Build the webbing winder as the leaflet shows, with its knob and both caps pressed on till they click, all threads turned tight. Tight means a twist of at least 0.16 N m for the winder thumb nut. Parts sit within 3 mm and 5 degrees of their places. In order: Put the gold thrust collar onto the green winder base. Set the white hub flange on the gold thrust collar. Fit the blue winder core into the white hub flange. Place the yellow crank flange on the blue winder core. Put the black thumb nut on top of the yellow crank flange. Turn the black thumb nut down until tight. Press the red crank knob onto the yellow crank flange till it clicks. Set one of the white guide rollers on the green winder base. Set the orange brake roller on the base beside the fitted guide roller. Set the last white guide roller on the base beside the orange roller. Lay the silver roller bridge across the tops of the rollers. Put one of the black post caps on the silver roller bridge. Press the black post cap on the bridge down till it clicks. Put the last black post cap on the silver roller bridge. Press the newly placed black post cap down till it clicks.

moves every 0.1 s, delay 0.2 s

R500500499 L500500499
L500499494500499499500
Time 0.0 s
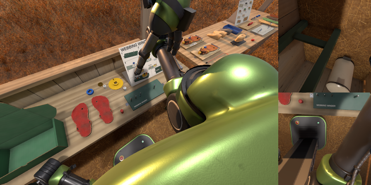C557 R518545311494600507575500566126t500425646i512574647m488574647e526559368 L383696222453588507550533420126t500575645i512426647m488426647e480650201 E465557

L500498485501496499500
L500496474502493498500
R501499498 L499494464503491497500
L499493457503489496500
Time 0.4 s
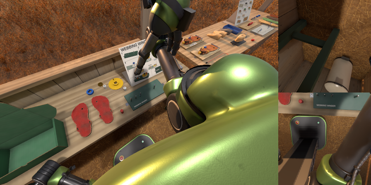C557 R518545311494600507575500566126t500425646i512574647m488574647e526559368 L383695219453588506552533421126t500575645i512426647m488426647e481650201 E465557

L499492453503488496500
L499493451503487496500
L499493452503488496500
L499493456503489497500
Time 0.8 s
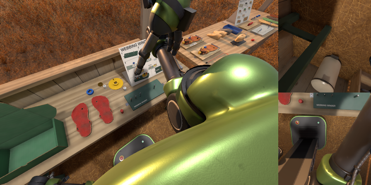C557 R518545311494600507575500566126t500425646i512574647m488574647e526559368 L383693204456590504563534430126t500575645i512426647m488426647e481650208 E465557

L499494462502490497500
L499496473501493498500
hold
hold
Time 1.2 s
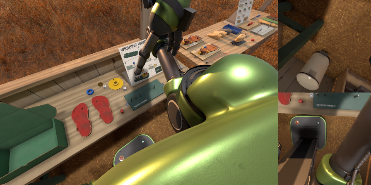C557 R518545311494600507575500566126t500425646i512574647m488574647e526559368 L383691190459591502573534440126t500575645i512426647m488426647e476652215 E465557

hold
hold
R500498499 L501498499
R500494499e499495500 L501494499e500494500
R500488499e499489500 L501488499e500488500
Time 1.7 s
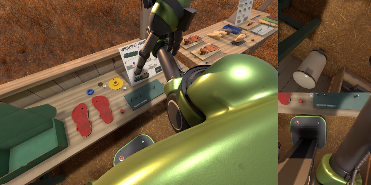C557 R518545311494600507575500566126t500425646i512574647m488574647e526559368 L382691188460592501574533442126t500575645i512426647m488426647e474652215 E465557

R501481499e500482500 L500482500e500480500
R501476499e500477500 L500476500e499476500
R501470499e499471500 L500470499e498474500
R500468498e499469500 L500468499e498474500
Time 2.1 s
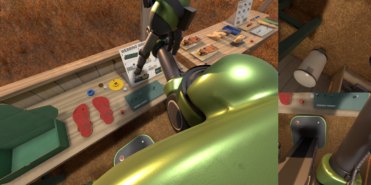C557 R518544311494600507575500566126t500425646i512574647m488574647e526559368 L383690188460592501574533442126t500575645i512426647m488426647e474653215 E465557

R500469498e499470500 L500470499e499474500
R500472498e499473500 L500473499e499474500
R501474499e499475500 L500474499e500474500
R501474499e499475500 L500473499e500474500
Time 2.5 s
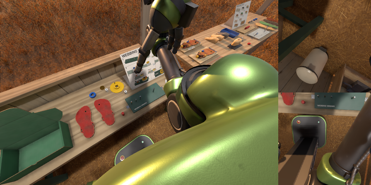C557 R518543311494600507575500566126t500425646i512574647m488574647e526558368 L383689188460592501574533442126t500575645i512426647m488426647e473653215 E465557

R501473499e499474500 L501473500e500474500
R500474499e499475500 L501474500e500474500
R500474499e499475500 L500475499e500474500
R500474499e499475500 L500474499e499474500
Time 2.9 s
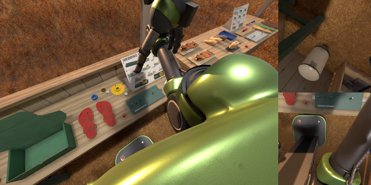C557 R518543311494600507575500566126t500425646i512574647m488574647e526558368 L383689188460592501574533442126t500575645i512426647m488426647e473653215 E465557

R501473499e500474500 L500474499e499474500
R501474498e500474500 L500474499e500474500
R501475498e500475500 L500475499e500474500
R500475498e499476500 L500475499e500474500
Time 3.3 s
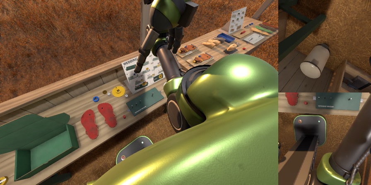C557 R518543311494600507575500566126t500425646i512574647m488574647e526558368 L383689188460592501574533442126t500575645i512426647m488426647e473653215 E465557

R500474499e499475500 L501474499e500474500
R500473499e499474500 L501474500e500474500
R501474499e499475500 L501474499e500474500
R501477499e499478500 L500478499e500474500
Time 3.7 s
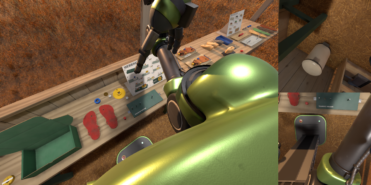C557 R518543311494600507575500566126t500425646i512574647m488574647e526558368 L383689188460592501574533442126t500575645i512426647m488426647e473653215 E465557

R501483499e499484500 L500483499e501476500
R500490498 L500490499e501484500
hold
hold
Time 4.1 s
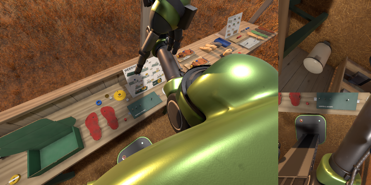C557 R518544311494600507575500566126t500425646i512574647m488574647e526559368 L382690188460592501574533442126t500575645i512426647m488426647e474653215 E465557

hold
R501498499
hold
hold
hold
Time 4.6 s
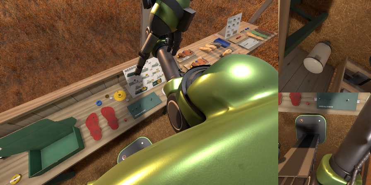C557 R518545311494600507575500566126t500425646i512574647m488574647e526559368 L383691188460592501574533442126t500575645i512426647m488426647e474652215 E465557

hold
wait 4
R502498511500501504500t500505500i500495500m500495500 L498496506504498503500t500495500i500505500m500505500
R505497524500502509500t500512500i500488500m500488500 L496493514507496506500t500488500i500512500m500512500
R509501538501504514500 L492489523510493509500t500488500i500512500m500512500
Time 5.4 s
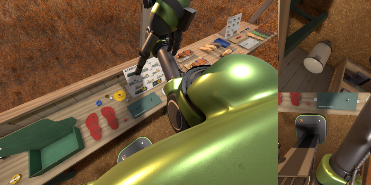C557 R518545311494600507575500566126t500425646i512574647m488574647e526559368 L382691188460592501574533442126t500575645i512426647m488426647e474652215 E465557

R514506545503506517500t500511499i500490499m500490499 L489487529512491511500t500489500i500511500m500511500
R517517547505508518500t500511499i500490499m500490499 L486484534514490512500t500489500i500511500m500511500
R518525545506510518500t500511500i500489500m500489500 L484483537515489512500t500489500i500511500m500511500
R517535541507511517500t500512500i500488500m500488500 L483478538516489511500t500489500i500511500m500511500
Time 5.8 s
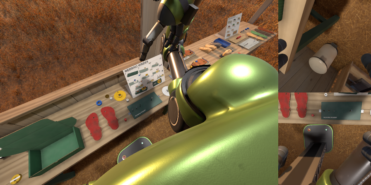C557 R521545324478597509577512562104t500439646i512560647m488560647e545568369 L379687196450586508574548453105t500561646i512440647m488440647e475652215 E465557

R515541538508512517500t500513500i500487500m500487500 L483474537516488511500t500489500i500511499m500511499
R514545537509512517500t500512500i500488500m500488500 L485467535517488511500t500489496i500511495m500511495
R515546537509512516500t500504500i500497500m500497500 L488463535517489511500t500489491i500512490m500512490
R516546538509513515500t500518498i500486499m500486499 L491461536518489509500t500491494i500507497m500507497
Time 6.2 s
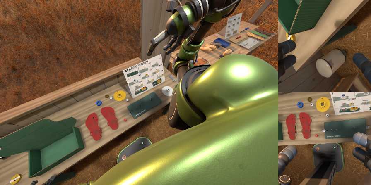C557 R526558340460590520581524553075t500453645i512546646m488546646e567591361 L372679209437576514572564473078t500548646i512453646m488453646e476652213 E465557

R517547538509513514500t500502500i500499500m500499500 L495462539518489507500t500484498i500512498m500512498
R516549536508513512500t500517497i500486498m500486498 L498467543518488504500t500497496i500501498m500501498
R516551533508513510500t500496501i500501501m500501501 L502474548518488500500t500489497i500509497m500509497
R516553529509513508500i500501500m500501500 L508483553518488496500t500505496i500497496m500497496
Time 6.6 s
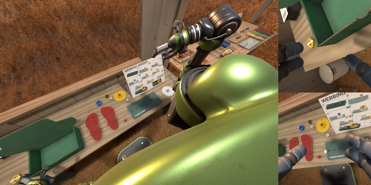C557 R531574354449578535583535544056t500464645i512537646m488537646e573619342 L369665223427565519566575497051t500534640i512466641m488466641e476652211 E465557

R515555525509513505500 L515491557517488493500t500497499i500502499m500502499
R515558520509513502500 L522497559516488491500t500489495i500508497m500508497
R514559515508513499500i500501500m500501500 L528501558514489490500t500500499i500499499m500499499
R515561509508512496500 L534503556513490489500t500496497i500503498m500503498
